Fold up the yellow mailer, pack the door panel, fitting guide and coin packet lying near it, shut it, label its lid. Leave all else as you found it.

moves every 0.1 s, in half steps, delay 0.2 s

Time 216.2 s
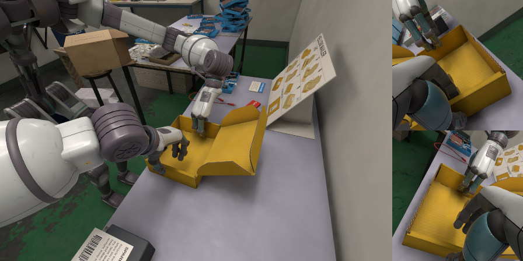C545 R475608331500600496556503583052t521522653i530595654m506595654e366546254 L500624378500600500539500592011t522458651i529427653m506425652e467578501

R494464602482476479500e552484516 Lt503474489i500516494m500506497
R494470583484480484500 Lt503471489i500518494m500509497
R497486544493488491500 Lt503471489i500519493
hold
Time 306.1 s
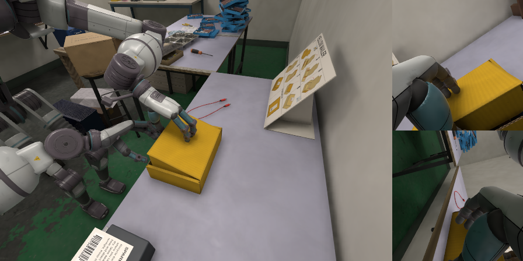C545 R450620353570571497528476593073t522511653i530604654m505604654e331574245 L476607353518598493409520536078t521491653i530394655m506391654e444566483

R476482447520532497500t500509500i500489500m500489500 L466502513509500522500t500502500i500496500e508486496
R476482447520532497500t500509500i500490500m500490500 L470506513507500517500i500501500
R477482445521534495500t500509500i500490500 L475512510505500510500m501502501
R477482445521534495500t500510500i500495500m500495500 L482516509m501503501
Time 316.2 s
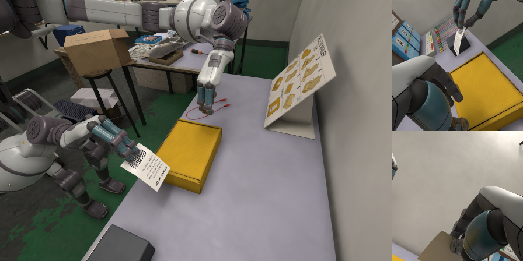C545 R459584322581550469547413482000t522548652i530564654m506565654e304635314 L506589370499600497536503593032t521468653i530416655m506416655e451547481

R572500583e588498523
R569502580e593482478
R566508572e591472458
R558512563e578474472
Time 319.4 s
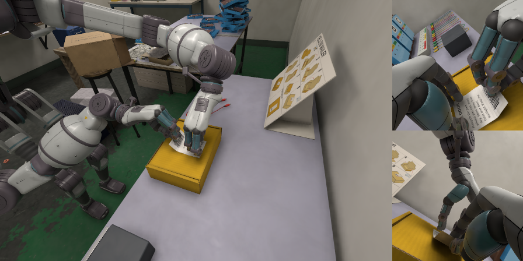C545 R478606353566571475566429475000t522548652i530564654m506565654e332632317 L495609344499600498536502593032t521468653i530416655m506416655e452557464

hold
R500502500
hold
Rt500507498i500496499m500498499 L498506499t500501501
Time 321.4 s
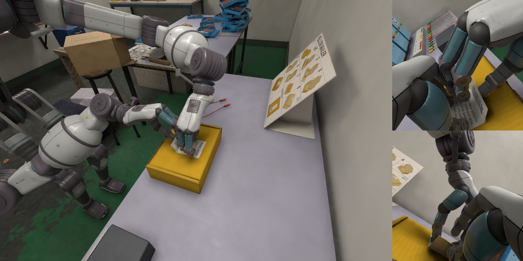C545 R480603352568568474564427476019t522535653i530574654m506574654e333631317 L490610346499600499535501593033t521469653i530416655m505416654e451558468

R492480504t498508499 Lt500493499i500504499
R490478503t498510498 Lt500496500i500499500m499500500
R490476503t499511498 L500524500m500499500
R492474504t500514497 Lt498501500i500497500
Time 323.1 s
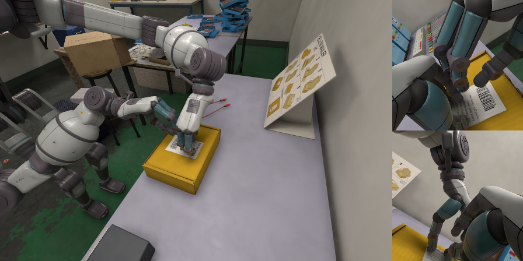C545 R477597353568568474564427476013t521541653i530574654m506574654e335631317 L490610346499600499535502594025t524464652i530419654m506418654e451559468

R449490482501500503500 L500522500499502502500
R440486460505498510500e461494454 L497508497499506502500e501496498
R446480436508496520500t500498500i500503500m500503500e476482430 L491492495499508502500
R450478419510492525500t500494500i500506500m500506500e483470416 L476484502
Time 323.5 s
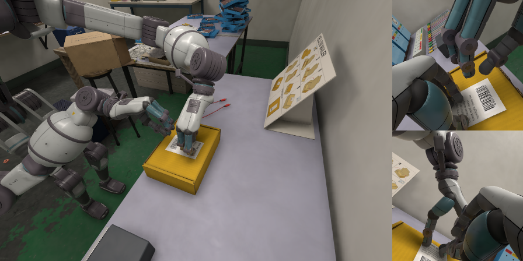C545 R469596350567570475566429476013t521541653i530574654m506574654e329631312 L489610346499600499537502593027t522465653i530417654m506417654e451558468

R449478416510490527500t500491500i500509500m500509500e483466411 L459482513498502499500t499502500i500499500m500499500
R450474414508488526500t500490500i500510500m500510500e482456402 L447488524
R450476414507486528500t500489500i500511500m500511500e478446395 L448498526t500501500
R454478409505484527500t500489500i500511500m500511500e472438393 L464512517
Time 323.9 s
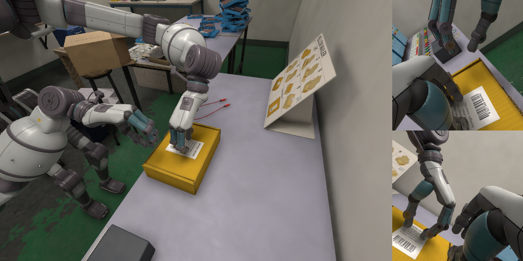C545 R458592332555582484579443477031t521532653i530583654m506584654e325624293 L482608348499600498539502592031t521468653i530416654m506416654e450557474

R458478409506484525500t501489500i500511500m500511500e467432395 L483522507
R458478409508484526500t501489500i500510500m500510500e464428398 L494526500
R456476408508482526500t500489500i500510500m500510500 L500520500
R456478410506482525500t500489500i500511500m500510500 L500514500
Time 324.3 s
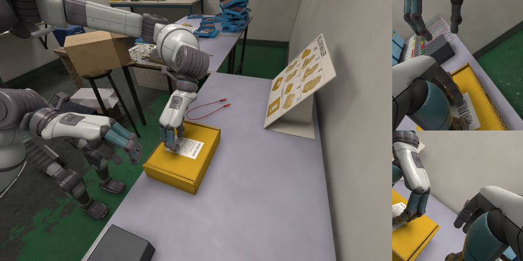C545 R450588317542590491589457485055t521520653i530596654m506596654e320615277 L477610350499600498539502592032t521468653i530416654m506416654e449558478

R460480416507484524500t500489500i500511500m500511500 L500508500
R477488445505490517500t500489500i500511500m500511500 L502484501
R493496476t500490500i500510500m500510500 L502458505t500503501i500497500m500498500
Rt500493500 L506440525t500506500i500494500m500494500
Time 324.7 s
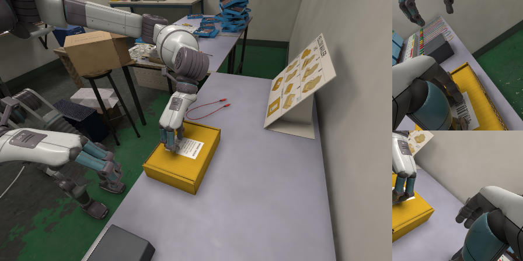C545 R440584299527596498596473495083t521506653i530610654m506610654e312599259 L477611350499600498539502592031t521468653i530416654m506416654e449558477

L509440552t500509500i500491500m500491500
L512442579t500510500i500490500m500490500e491468562
L516446593t500511500i500490500m500489500e486464576
L518446600t500511500i500490500m500489500
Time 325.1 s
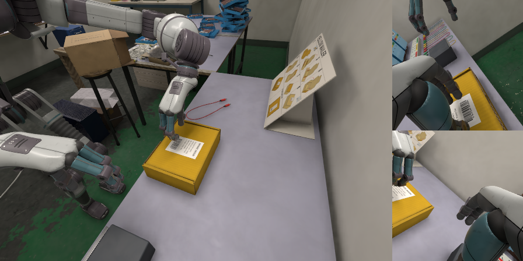C545 R440583298526597499597474495100t521498653i530618654m506618654e311597256 L478598360499600498539502592050t521477653i530406654m506407654e448553486

L517448602t500511500i500489500m500489500
L517446602t501511500i500489500m500490500
L517450595t501511500i500489500m500490500
L510470561t500511500i500490500m500490500e484478539
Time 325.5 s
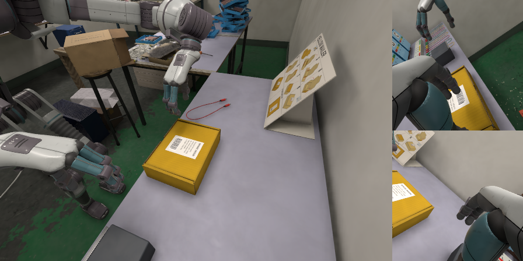C545 R440583298526597499597474495100t521498653i530618654m506618654e311597256 L481587381500600497539503592078t521491653i530392655m506392654e443547502

L505490521t500508500i500493500m500492500
Lm500496500
L501502496
hold
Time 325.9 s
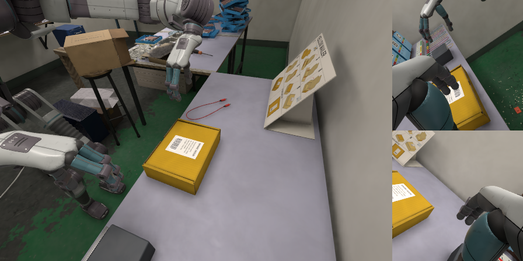C545 R440584298526597499597474495100t521498653i530618654m506618654e311597256 L482583388499600498539503592100t521502653i530382655m506382654e440544507

hold
R497498501 L499498502
R497498503
R497498501
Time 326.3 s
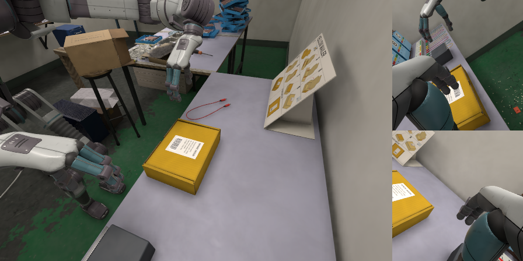C545 R440583298526597499597474495100t521498653i530618654m506618654e311597256 L482583389499600498539502592100t521502653i530382655m506382654e440544507

hold
L499500502
hold
hold
hold
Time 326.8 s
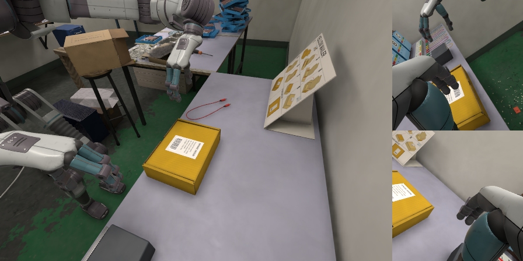C545 R440583298526597499597474495100t521498653i530618654m506618654e311597256 L482583389499600498539502592100t521502653i530382655m506382654e440544507

hold
hold
hold
hold
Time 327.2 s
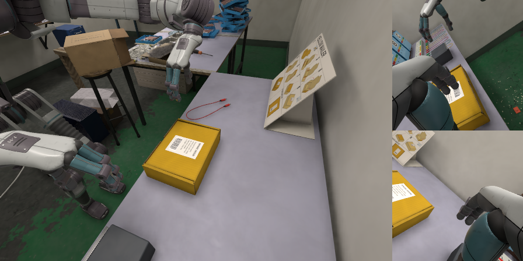C545 R440583298526597499597474495100t521498653i530618654m506618654e311597256 L482583389499600498539502592100t521502653i530382655m506382654e440544507

hold
hold
hold
hold
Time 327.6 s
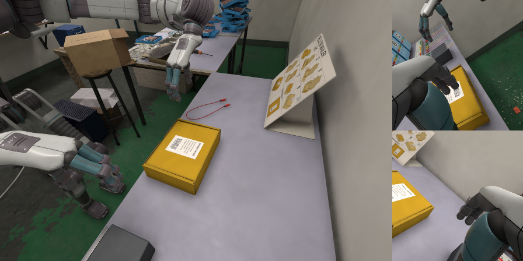C545 R440583298526597499597474495100t521498653i530618654m506618654e311597256 L482583389499600498539502592100t521502653i530382655m506382654e440544507

done
